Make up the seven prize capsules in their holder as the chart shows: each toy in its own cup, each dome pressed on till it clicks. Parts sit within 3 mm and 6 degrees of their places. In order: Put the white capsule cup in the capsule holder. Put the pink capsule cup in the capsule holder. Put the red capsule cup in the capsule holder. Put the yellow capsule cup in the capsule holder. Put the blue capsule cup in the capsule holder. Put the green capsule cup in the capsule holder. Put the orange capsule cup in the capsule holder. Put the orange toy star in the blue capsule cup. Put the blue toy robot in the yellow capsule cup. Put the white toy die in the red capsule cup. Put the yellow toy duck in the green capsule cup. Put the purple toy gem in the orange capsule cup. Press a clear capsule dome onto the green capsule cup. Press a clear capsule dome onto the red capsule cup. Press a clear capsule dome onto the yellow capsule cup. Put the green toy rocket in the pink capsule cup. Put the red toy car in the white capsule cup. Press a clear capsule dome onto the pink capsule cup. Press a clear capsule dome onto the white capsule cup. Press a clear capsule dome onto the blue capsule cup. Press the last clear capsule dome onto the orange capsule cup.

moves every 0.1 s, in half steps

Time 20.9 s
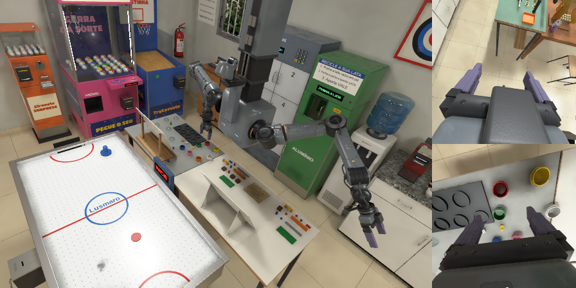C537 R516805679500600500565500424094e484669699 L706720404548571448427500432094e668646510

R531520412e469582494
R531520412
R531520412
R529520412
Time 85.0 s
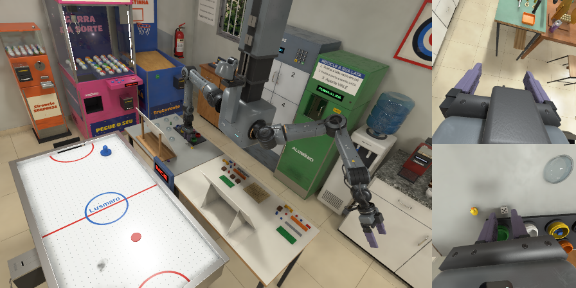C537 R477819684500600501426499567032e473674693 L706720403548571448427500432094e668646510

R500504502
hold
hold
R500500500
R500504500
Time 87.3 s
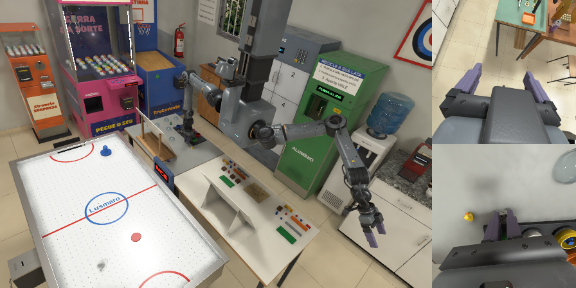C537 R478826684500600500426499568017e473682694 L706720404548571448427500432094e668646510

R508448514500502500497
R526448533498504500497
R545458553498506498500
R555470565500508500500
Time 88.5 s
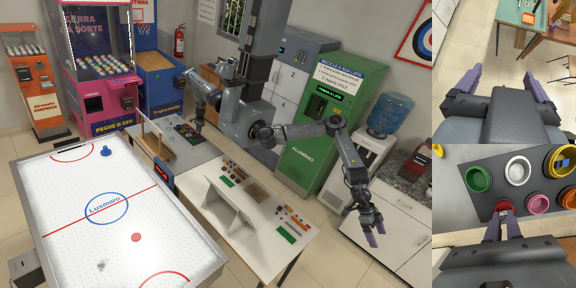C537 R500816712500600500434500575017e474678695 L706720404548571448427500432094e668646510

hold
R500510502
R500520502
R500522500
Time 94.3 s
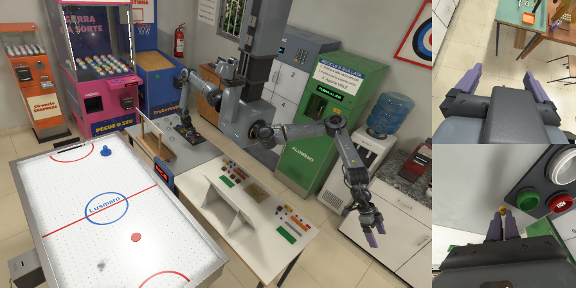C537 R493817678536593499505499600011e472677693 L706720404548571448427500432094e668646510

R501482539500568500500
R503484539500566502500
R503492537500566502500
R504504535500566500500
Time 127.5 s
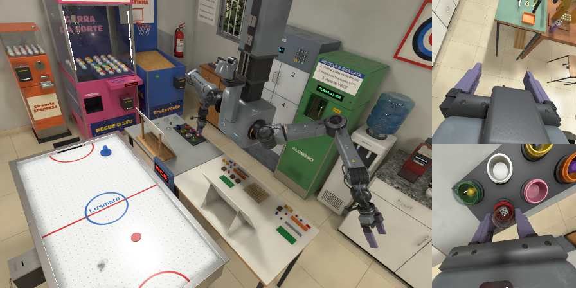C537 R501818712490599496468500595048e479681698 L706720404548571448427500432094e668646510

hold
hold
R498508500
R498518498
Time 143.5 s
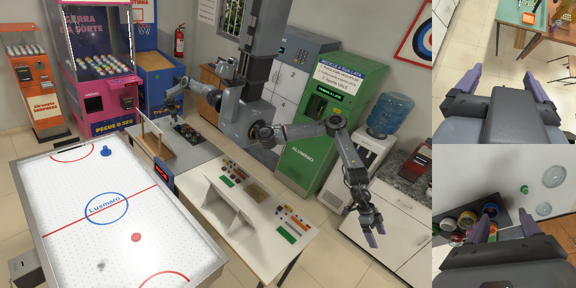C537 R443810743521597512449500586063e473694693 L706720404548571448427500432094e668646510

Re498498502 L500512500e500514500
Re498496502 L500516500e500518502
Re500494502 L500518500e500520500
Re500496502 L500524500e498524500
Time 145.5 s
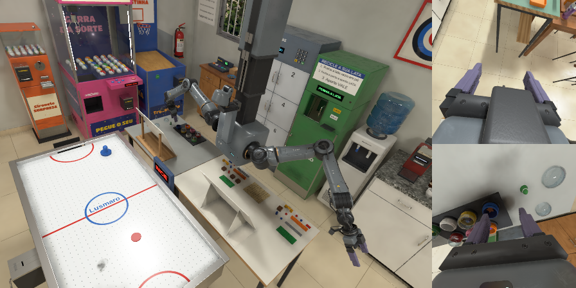C537 R443810743520597512449500586063e475696691 L706760404548571448427500432094e668684510

Re505514493 L500542500e500542500
Re506514491 L500540500e500540500
R500502500e506514491 L500538500e500540502
Re506516491 L500536500e500540502
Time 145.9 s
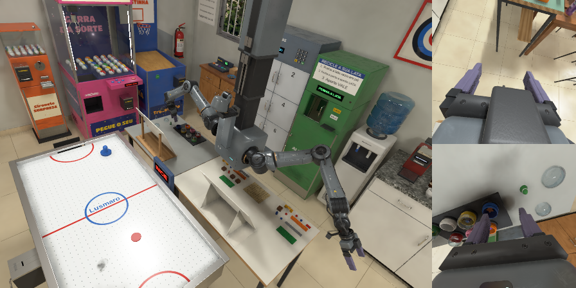C537 R443810743520597512449500586063e477699689 L706769404548571448427500432094e668693510

Re506516491 L500534500e498538502
Re506516491 L500530500e498534502
Re503514493 L500528500e500530502
Re503512494 L500526500e500526500
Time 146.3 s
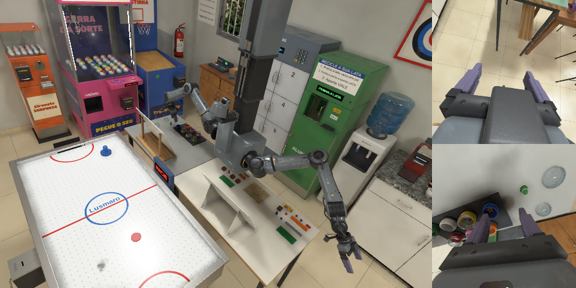C537 R442810743520597512449500586063e478702687 L706776404548571448427500432094e668701510

Re503510494 L500522500e500522500
Re501508494 L500520500e500520500
L500516500e500516500
L500512500e500512500
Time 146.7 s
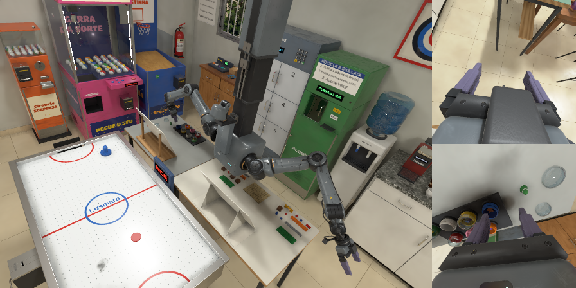C537 R442810743520597512449500586063e479704686 L706780404548571448427500432094e668705510

L500508500
L500506500
L500504500
hold
hold
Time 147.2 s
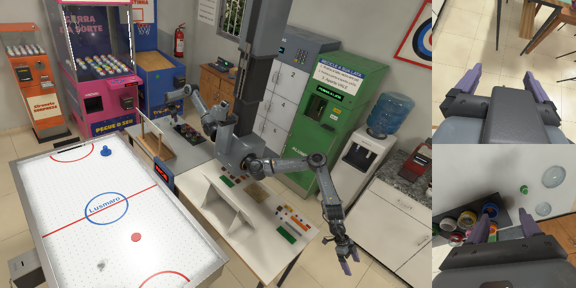C537 R443810743521597512449500586063e479704686 L706780404548571448427500432094e668706510

R492496513503500496465
R482494529503500493500
R471508543506500489500
R466526549506500489500
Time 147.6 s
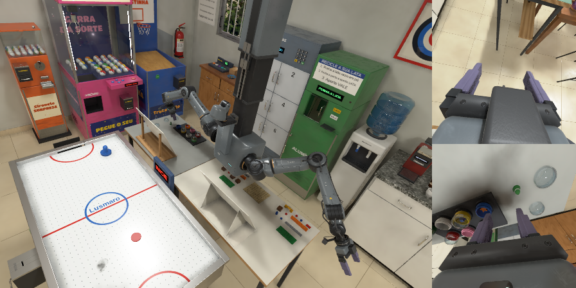C537 R439810749525596515449500586045e472711684 L706780404548571448427500432094e668706510

R474538542506500489500
R482540533508500489500
R490534521
R496520509
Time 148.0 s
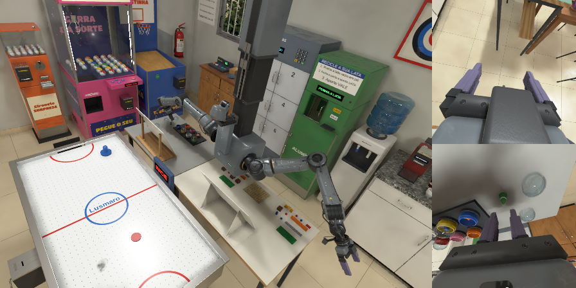C537 R435817756532593519449501586028e463728683 L706780404548571449427500432094e668706510

hold
hold
hold
hold
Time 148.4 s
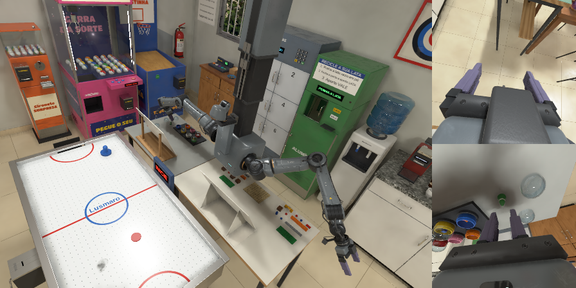C537 R434818757532593519449500586028e463728683 L706780404548571448427500432094e668706510

R500504500
R498520498500500498500
R498536498
R500538498
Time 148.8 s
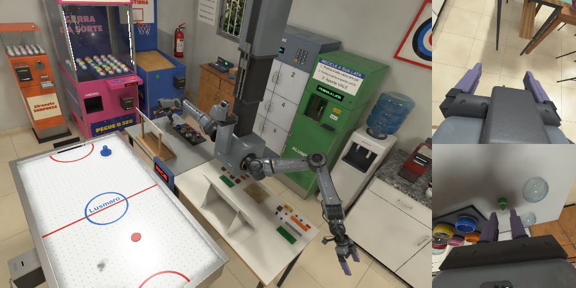C537 R434822756533593519449501586028e462732683 L706781404548571448427500432094e668706510

R500530500
R500516500
hold
R498500500
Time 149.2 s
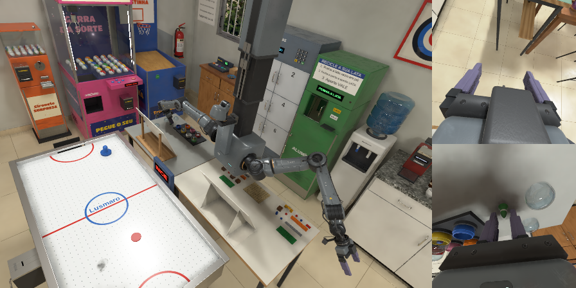C537 R434826756533592519449500586028e462734683 L706780404548571448427500432094e668706510

hold
R500500500500500500481
hold
hold
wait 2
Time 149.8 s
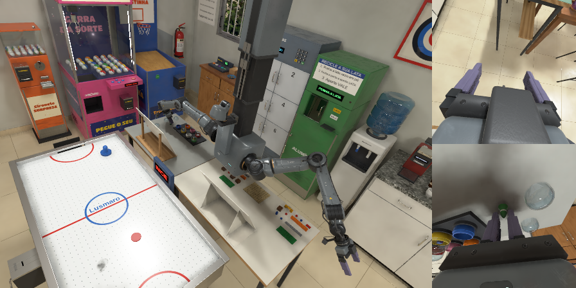C537 R434826756533593519449500586014e462734683 L706780404548571448427500432094e668706510

hold
R500496500
R502474498500500500495
R507452495500504500500
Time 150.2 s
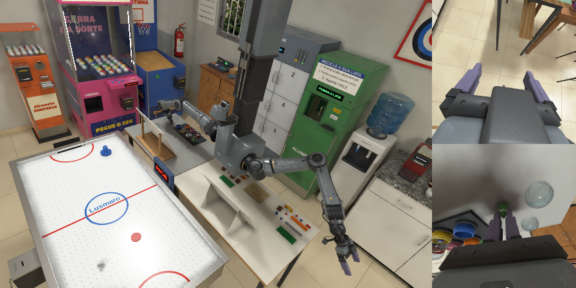C537 R434825756533593519449500586014e462732683 L706780404548571448427500432094e668706510

R528454483500514500500
R554466472500524500500
R574476461500530500500
R586482455498534498500e549428509
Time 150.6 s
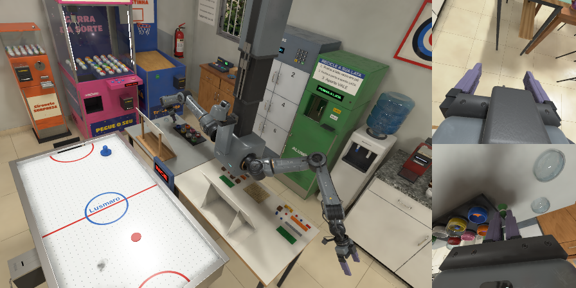C537 R442816752534593515460499592013e469718685 L706781404548571448427500432094e668706510

R588484453498534498500
R586486453500536498500
R587488451500536500500
R588492451498536500500
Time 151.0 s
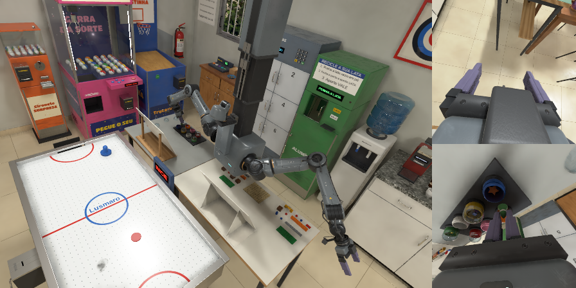C537 R463813740537593505488499599013e482704688 L706780404548571448427500432094e668706510

R588494451498536500500
R586496453500536498500
R579502456500534498500
R572510461498530500500
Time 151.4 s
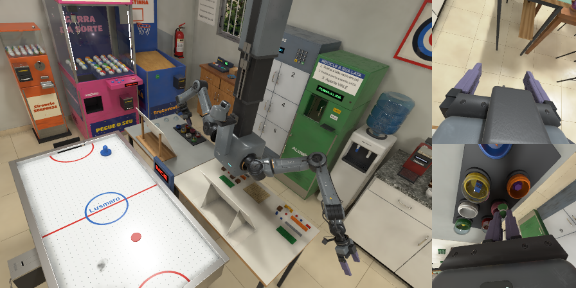C537 R482813730537593495515499599013e497696690 L706780404548571448427500432094e668706510

R550512473498520500500
R521510488
R502504498500502500500
hold
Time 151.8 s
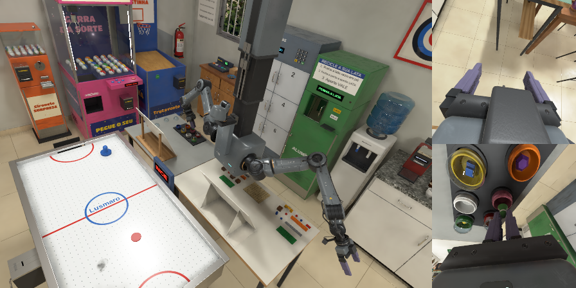C537 R489815726537593491524500597013e502695691 L706780404548571448427500432094e668706510

hold
hold
R498502500
R498512500
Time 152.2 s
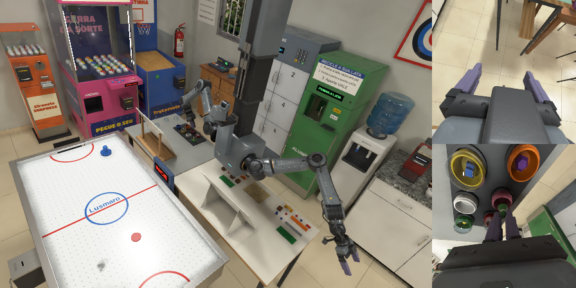C537 R489815726537593491524500597013e502695691 L706780404548571448427500432094e668706510

R498522500
R500524500
R500520500
R500512500
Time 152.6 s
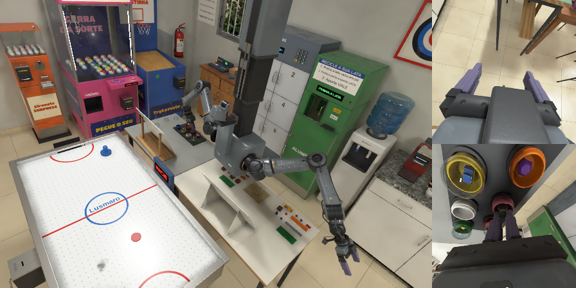C537 R489819726537593490524500597013e500698693 L706780404548571448427500432094e668706510

hold
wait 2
R500500500500500500515
R500500500500500500503
R500494500
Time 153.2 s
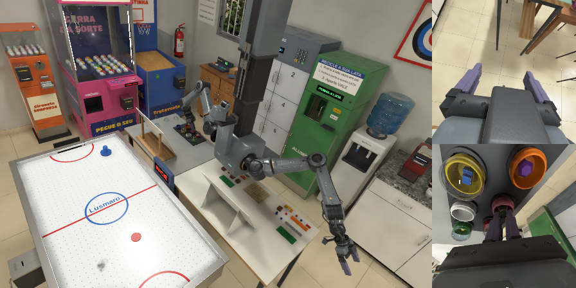C537 R489820726537593491524500597019e500698693 L706780404548571448427500432094e668706510

R500482500
R500476500
R500474502
R500478500
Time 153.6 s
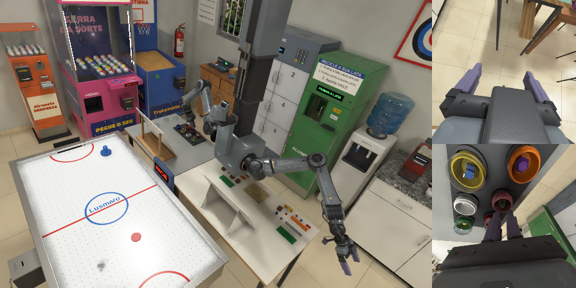C537 R489815726536593491524500597016e501696691 L706780404548571448427500432094e668706510

R500486500
R500494500
hold
hold
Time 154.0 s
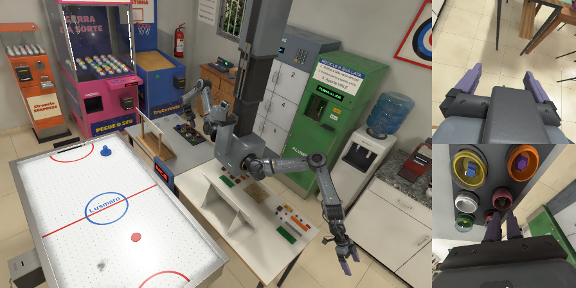C537 R489813726536593491524500597016e502694691 L706780404548571448427500432094e668706510

R471492503503502507508
R440488507506506513500e507502503
R411488510507508518500e502510509
R394494511508508520500e494516511
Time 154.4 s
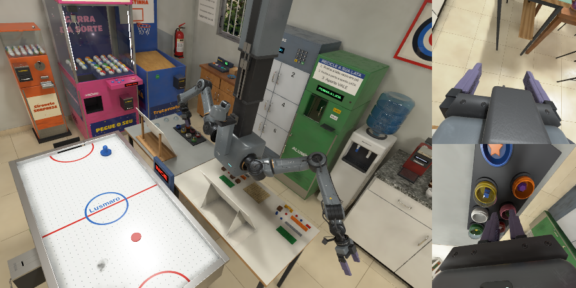C537 R474811728526596493528499596024e502695691 L706780404548571448427500432094e668706510

R386498511510508522500e488520512
R384500511510508524500e486524512
R386502513510508524500
R386502513510510522500
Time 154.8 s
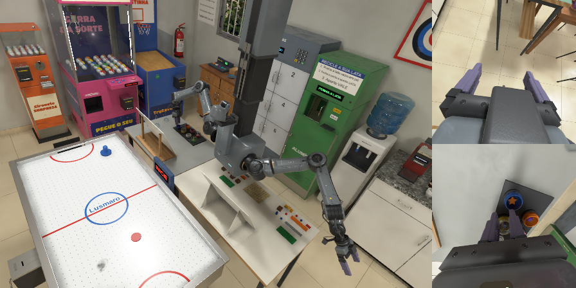C537 R449811731509600499535498594024e499700694 L706780404548571448427500432094e668706510

R384502513512510523500
R384504511512508525500
R386506511510508524500
R386506513510508524500
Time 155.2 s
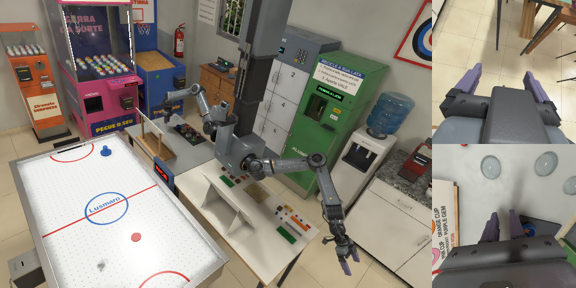C537 R423812733492599507542497591024e491708695 L706780404548571448427500432094e668706510

R386506513512508525500
R386508513512510525500
R386510511510510522500
R386512511510508522500
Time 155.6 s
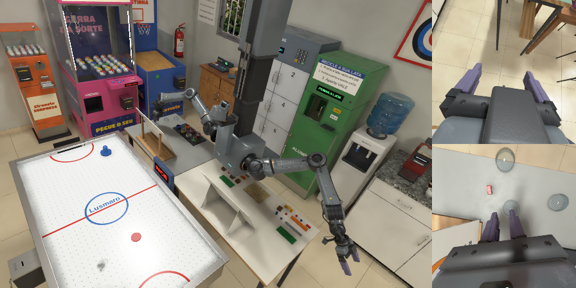C537 R398814735476596515549499587024e481719695 L706780404548571449427500432094e668706510

R392518510510506522500
R409522509510506520500
R448518507508504514500
R483510505503502505500
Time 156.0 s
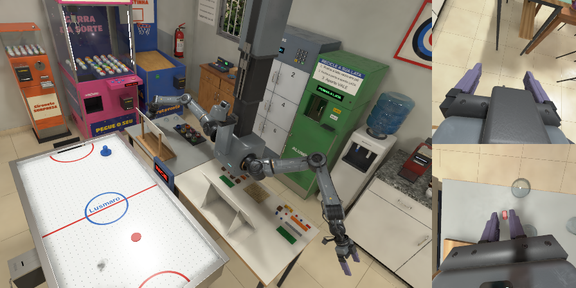C537 R382818737466592521552500585024e472731692 L706780403548571448427500432094e668706510

R497504504
hold
hold
hold
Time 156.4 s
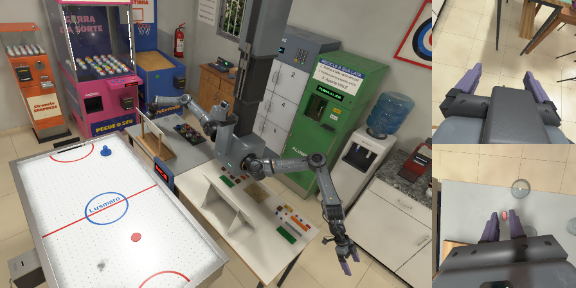C537 R382818737466592521552500585024e472732692 L706780404548571448427500432094e668706510

R494522499
R490542498
R496546497
R500532500
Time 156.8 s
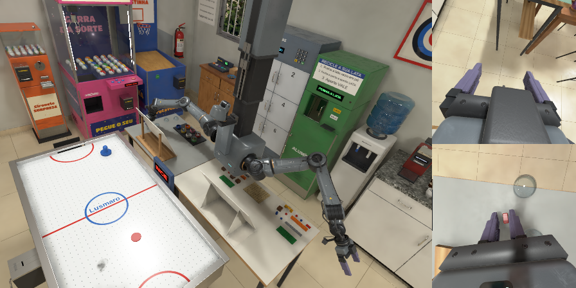C537 R381825737466592521552500585024e470738692 L706780403548571448427500432094e668706510

R500518502
hold
hold
hold
R500500498500500500483
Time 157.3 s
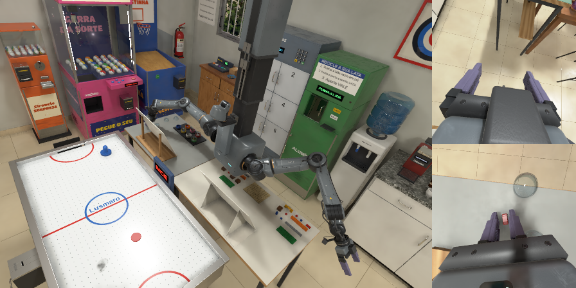C537 R381827737466591521552500585024e470740691 L706780404548571448427500432094e668706510

hold
hold
hold
hold
hold
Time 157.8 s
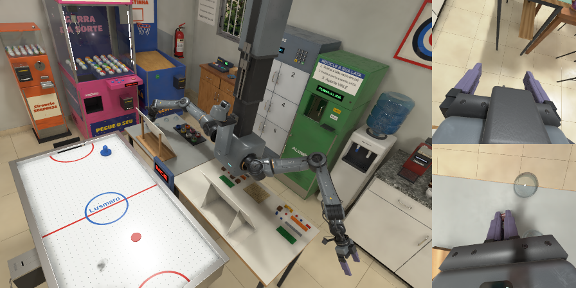C537 R381827737466591521552500585010e470739691 L706780404548571448427500432094e668706510

R500484500500498500497
R502458498500494500500
R511450496500486500500
R528468493500474500500
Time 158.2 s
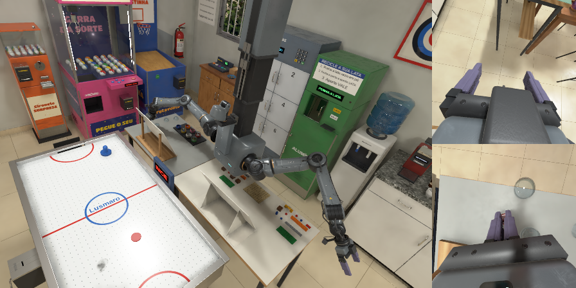C537 R382820736464591520548500588010e472732692 L706781404548571448427500432094e668706510

R543486488500466500500
R549490487500464500500
R558488482498452500500
R573484477498438500500
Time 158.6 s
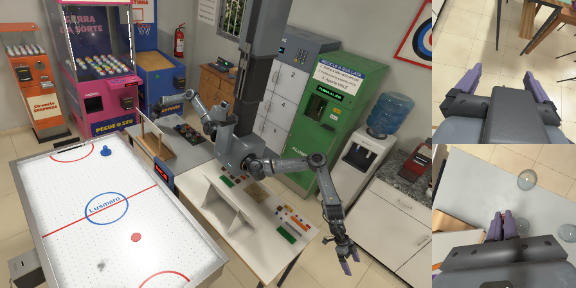C537 R393817733460591508519500598010e482719696 L706780404548571448427500432094e668706510

R584484475500432500500
R587486472500430500500
R587488472498428500500
R584488473498428500500
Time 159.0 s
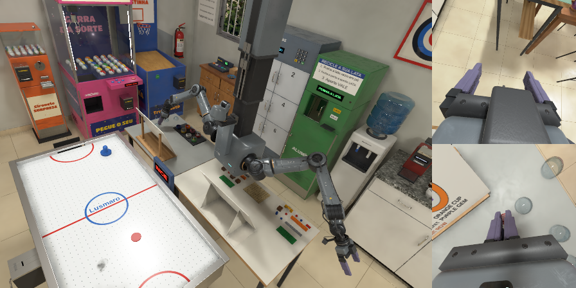C537 R412814727461591487468500595010e493708696 L706780404548571448427500432094e668706510

R584488473500428500500
R584490473500428500500
R585490471498428498500
R585490471498428498500
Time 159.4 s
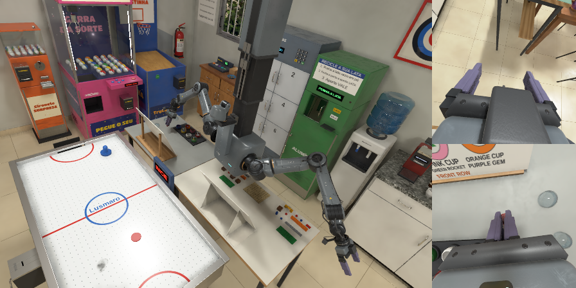C537 R428812722471591471428499570010e497702694 L706780404548571448427500432094e668706510

R582490473500428500500
R582492473500428500500
R585494471498428498500
R584492473498428498500
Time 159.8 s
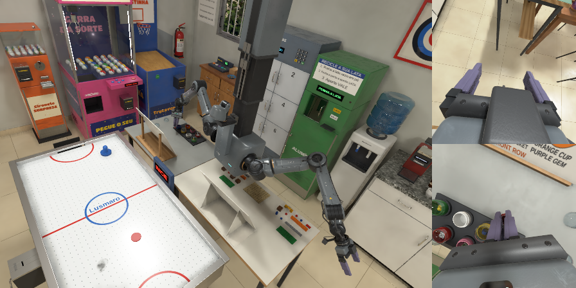C537 R450810715493591460401500516010e493696688 L706780404548571448427500432094e668706510

R584494473500428500500
R586496473500428500500
R584498473500428498500
R584500473500428498500
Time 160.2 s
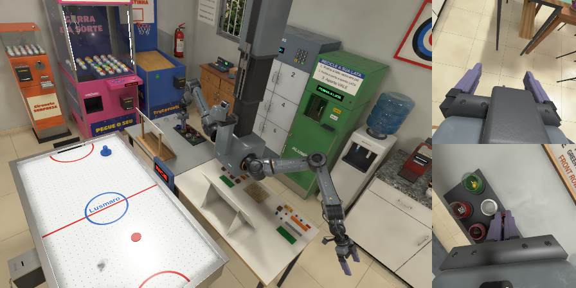C537 R467809710512592462405499470010e481691676 L706780404548571448427500432094e668706510

R567516478498442498500
R548538485498460498500e426542462
R528538493500476500500e431552475
R511522496e460536486
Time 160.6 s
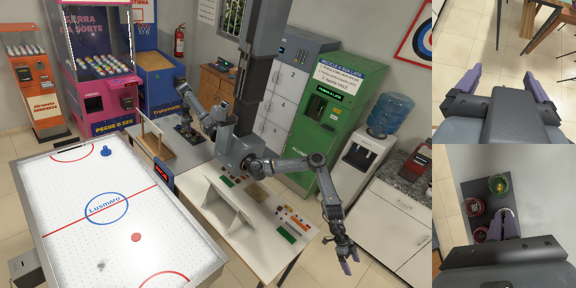C537 R480814706526591469423500436010e466698667 L706781404548571449427500432094e668706510

Re487514495
R500502502
hold
hold
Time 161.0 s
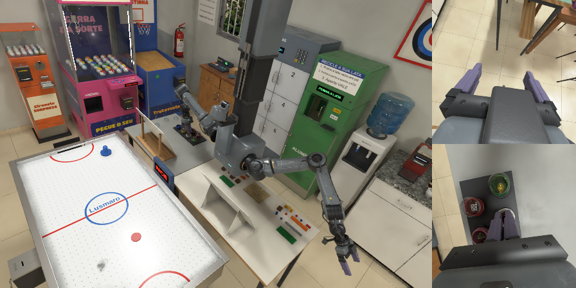C537 R480816706526591469425500434010e464700666 L706780404548571448427500432094e668707510

R500502500
R500512500
R500522502e487522506
R500526500e483526505
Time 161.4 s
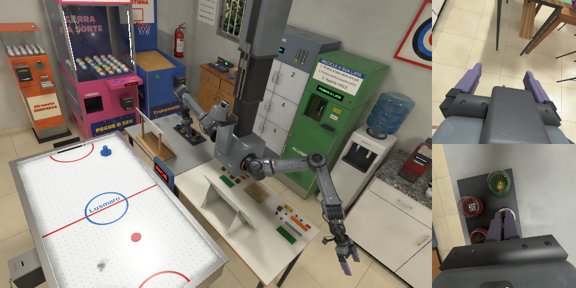C537 R480819706527591469425500434010e463702667 L706780404548571448427500432094e668706510

R500522500e487522504
R500512500 L500500500
hold
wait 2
R500500500500500500504
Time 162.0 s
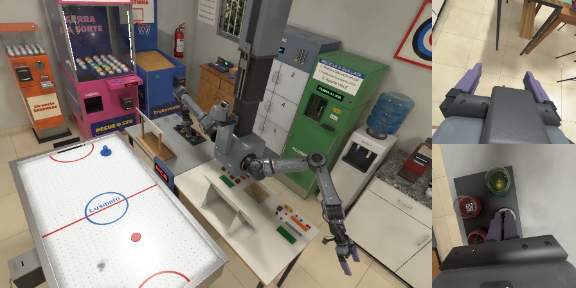C537 R480821706526591469425500434010e461705668 L706780404548571448427500432094e668706510

hold
R500494500
R500484500
R500476500
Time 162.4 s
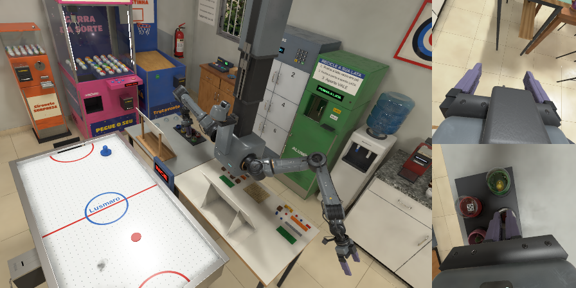C537 R480820706526591469425500434014e461704667 L706780404548571448427500432094e668706510

R500474500e496492487
R500478500e494498489
R500486500e492504490
R500494500
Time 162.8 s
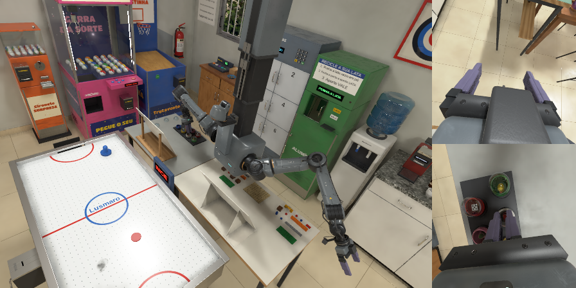C537 R480815706526591469425500434014e460703664 L706780404548571448427500432094e668706510

hold
hold
R491488517500520500540
R479478537500540498540
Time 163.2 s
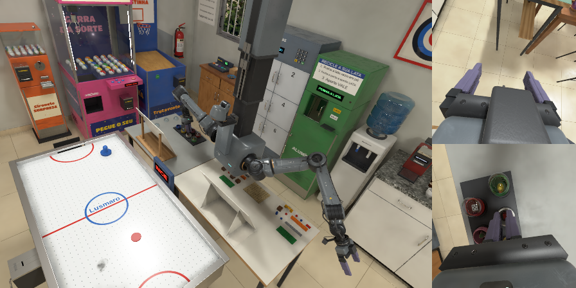C537 R479814707525592468421500439014e462702666 L706780403548571448427500432094e668706510

R473480558502556498540
R467490567502566498540
R465498569502570498534
R465502569502572498500
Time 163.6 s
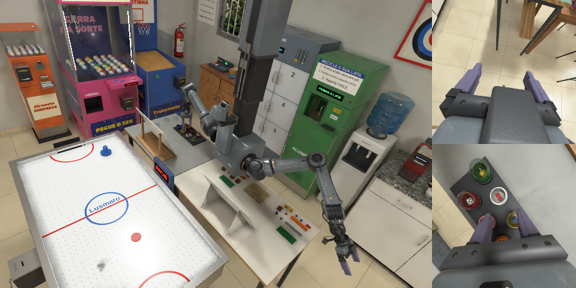C537 R473811719512592462403502475053e477702683 L706780404548571448427500432094e668706510

R465502569502572500500
R462502570502570500500
R462504570502572498500
R462504570504572499500
